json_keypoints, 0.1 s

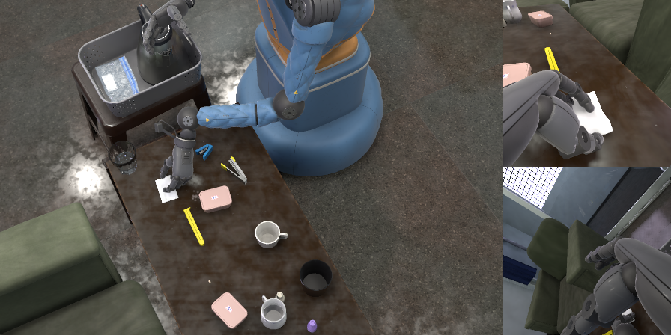R 516 73 398, 29 96 -4, 93 -29 -21, 96, tips 17 -13 122, 29 106 124, 6 107 125, -18 107 121. L 663 274 13, 56 -13 -82, -10 -99 9, 19, tips 18 -21 123, 26 -69 124, 6 -44 73, -13 -40 65. Camera 806 1321 1833, -19 -46 -87, -90 44 -4
{"right": {"points": [481.0, -41.5, 402.6, 461.8, 90.2, 410.7, 569.9, 56.4, 385.9], "thumb": [16.8, -12.7, 121.9], "index": [29.1, 105.9, 123.5], "middle": [5.6, 107.0, 124.6], "ring": [-18.0, 106.8, 121.1]}, "left": {"points": [595.9, 289.7, 111.2, 660.7, 254.8, 14.4, 664.7, 293.4, 11.0], "thumb": [18.2, -21.2, 123.1], "index": [25.6, -69.4, 124.0], "middle": [5.6, -43.8, 73.0], "ring": [-13.1, -40.3, 64.8]}}

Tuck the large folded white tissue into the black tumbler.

{"right": {"points": [480.9, -41.1, 402.7, 461.6, 90.5, 410.9, 569.9, 56.8, 386.3]}, "left": {"points": [596.2, 291.5, 109.1, 660.9, 263.3, 11.4, 663.3, 286.4, 9.1], "thumb": [17.2, -33.2, 121.1], "index": [24.6, -59.4, 122.0], "middle": [5.6, -43.8, 70.0], "ring": [-13.2, -40.3, 61.8]}}
